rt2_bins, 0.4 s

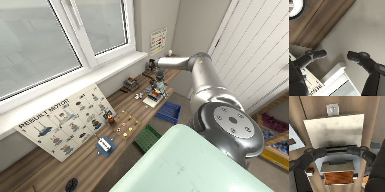R 516 -586 46, 0 0 -100, -99 -16 0, 38, tips 0 -29 129, 23 98 133, 0 27 130, -23 103 129. L 495 423 259, 59 26 -77, 43 70 57, 39, tips 0 29 129, 23 -102 130, 0 -27 131, -23 -103 129. Base. Head -42 46. Camera 114 -55 683, 51 -47 -72, -67 -74 0

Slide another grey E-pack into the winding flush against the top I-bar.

0 136 130 158 119 111 125 178 128 128 128 128 128 128 128 128 129 128 128 128 128 128 128 128 128 128 177 128 128 128 128 128 128 128 128 128 128 128 128 128 128 128 128 128
